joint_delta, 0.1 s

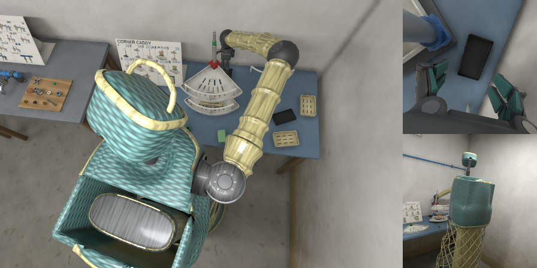R joints 97 11 48 72 113 55 132, 866 -6 110, 0 0 -100, 99 15 0, 92. Torso joints 735. Base. Camera -36 -225 1297, 31 17 -94, 32 -94 -6

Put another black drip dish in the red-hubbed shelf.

R496499499498498496502500
